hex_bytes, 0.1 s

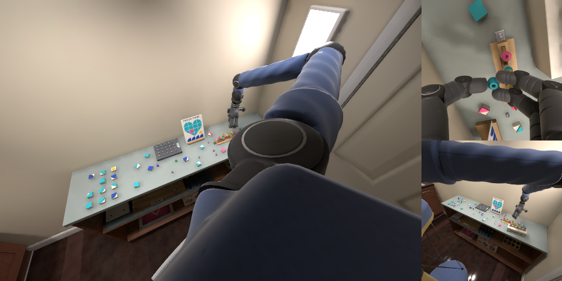R 159 777 854, -7 100 -3, 15 -2 -99, 8, tips 0 -17 159, 15 15 160, -15 11 160. Base. Head -58 48. Camera 879, 0 75 66, 100 0 0

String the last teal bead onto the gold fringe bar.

77388C7EB7ED81B718F9A800800800800800800800800800800800800800800
